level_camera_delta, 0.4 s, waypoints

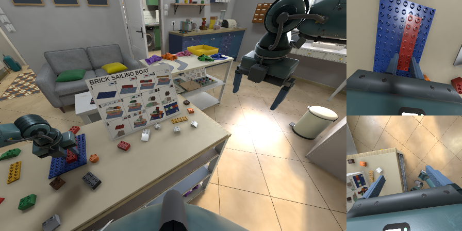R 251 206 338, 16 98 13, 60 1 -80, 110. L -438 465 301, -11 97 20, 86 0 51, 30. Base. Head 0 40. Camera 505, 0 64 77, 100 0 0

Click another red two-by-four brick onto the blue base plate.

R498500502500500500500 L500500499499500500510 B500500500 E500500
